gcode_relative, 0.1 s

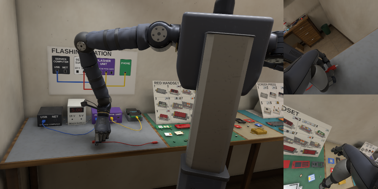R 492 -129 1116, 0 0 -100, 100 0 0, 96, tips 15 -12 123, 21 106 124, 4 106 125, -13 107 122, -28 104 102. L 53 482 822, -6 12 -99, 91 41 -1, 1, tips 18 -34 106, 19 -56 108, 7 -45 63, -10 -43 56, -22 -41 51. Base. Camera -783 142 1341, 95 15 -27, 18 -98 8

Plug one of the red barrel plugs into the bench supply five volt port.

T2 G91 G1 X3.1 Y5.0 Z2.2 A0.0 B0.0 C-2.7 S0.3
